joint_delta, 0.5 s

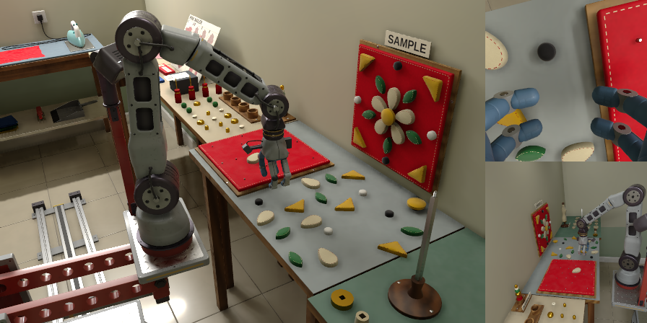R joints 14 -3 131 1 52 -99, 650 -77 53, 0 1 -100, 9 100 1, 51, tips 18 -33 133, 18 33 133, -18 33 132, -18 -34 132. Torso joints 199. Base. Camera 206 -1093 756, 28 82 -50, 93 -35 -5

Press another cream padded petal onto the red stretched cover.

R719589399490514670499t500500500i500500500m500500501r500500501
